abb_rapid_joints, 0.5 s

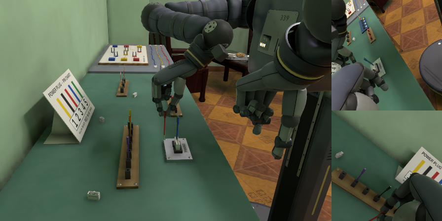R joints 85 9 -95 119 45 -105 115, 429 45 128, 8 1 -100, 99 -14 8, 0, tips 15 39 125, 16 55 126, 7 44 66, -10 42 59, -21 40 54. L joints 21 95 -19 122 130 -76 -73, 331 315 192, 1 0 -100, 14 99 0, 35, tips 15 -12 125, 15 -81 126, 6 -43 74, -10 -40 66, -21 -39 60. Torso joints 640. Base. Camera 574 617 383, -23 -89 -39, -97 23 3
T_ROB_R: MoveAbsJ [85.4,8.5,-95.4,118.8,45.3,-105.2,115.0], vmax, fine, tool0;
T_ROB_R: g_MoveTo 0.0;
T_ROB_R: Set_thumb [15.1,38.8,124.7];
T_ROB_R: Set_index [16.1,54.9,125.8];
T_ROB_R: Set_middle [6.7,44.2,66.4];
T_ROB_R: Set_ring [-9.7,41.8,59.3];
T_ROB_R: Set_little [-21.3,40.4,53.7];
T_ROB_L: MoveAbsJ [20.9,95.0,-18.7,121.7,130.1,-76.1,-72.6], vmax, fine, tool0;
T_ROB_L: g_MoveTo 35.4;
T_ROB_L: Set_thumb [15.0,-11.9,124.8];
T_ROB_L: Set_index [15.1,-81.4,125.7];
T_ROB_L: Set_middle [6.0,-43.3,73.8];
T_ROB_L: Set_ring [-9.8,-39.9,65.6];
T_ROB_L: Set_little [-21.0,-39.2,59.6];
Set_torso [640.5];
Set_base [0.0,0.0,0.0];

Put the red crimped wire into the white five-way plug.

T_ROB_R: MoveAbsJ [90.1,6.4,-100.6,125.1,50.0,-105.5,125.5], vmax, fine, tool0;
T_ROB_R: Set_thumb [16.1,45.5,122.2];
T_ROB_R: Set_index [17.1,47.8,123.6];
T_ROB_R: Set_middle [6.7,44.7,63.3];
T_ROB_R: Set_ring [-10.2,42.8,57.3];
T_ROB_R: Set_little [-21.3,41.3,52.2];
T_ROB_L: MoveAbsJ [21.0,94.9,-18.6,121.7,130.0,-76.2,-72.3], vmax, fine, tool0;
T_ROB_L: g_MoveTo 35.6;
T_ROB_L: Set_thumb [15.0,-12.0,124.8];
T_ROB_L: Set_index [15.1,-81.5,125.7];
T_ROB_L: Set_middle [6.0,-43.3,73.9];
T_ROB_L: Set_little [-21.6,-39.1,59.9];
Set_base [-0.1,0.0,0.0];
